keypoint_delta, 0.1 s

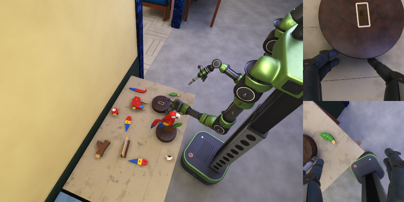R 426 1178 1050, -22 97 12, 88 15 46, 126, tips 0 -75 146, 12 74 147, -12 74 147. L 192 1338 864, -36 91 21, 49 0 87, 60, tips 0 39 146, 12 -39 147, -12 -38 147. Base. Camera 1366, 2 82 58, 100 -2 0

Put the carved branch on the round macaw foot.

R500500500i500500500m500500500 L498500501497499497501499505t500500499i500504500m500500500
